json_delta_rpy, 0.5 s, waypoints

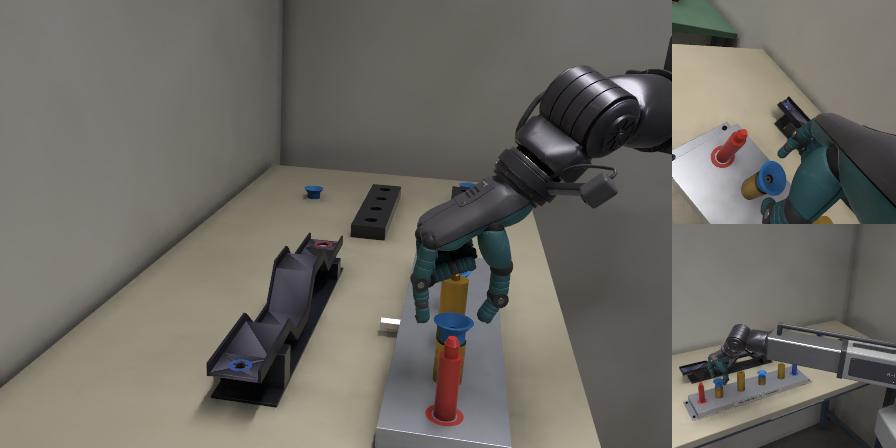R 377 718 924, 2 1 -100, 79 61 2, 28, tips 13 11 122, 21 75 123, 7 33 70, -8 29 64, -17 31 56. Base. Camera 122 1294 1214, 54 -78 -32, -81 -58 4

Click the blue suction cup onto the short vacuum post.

{"arm": {"position": {"x": -1.3, "y": -2.5, "z": 5.1}, "rotation": {"roll": -0.9, "pitch": 1.7, "yaw": 0.0}, "grip": 0.18, "thumb": {"thumb_x": 1.5, "thumb_y": 13.0, "thumb_z": 0.0}, "index": {"index_x": 1.0, "index_y": -8.0, "index_z": 0.0}, "middle": {"middle_x": 0.0, "middle_y": 0.1, "middle_z": -0.2}, "ring": {"ring_x": -0.5, "ring_y": 0.4, "ring_z": -0.5}, "little": {"little_x": 0.7, "little_y": 0.1, "little_z": 0.5}}}
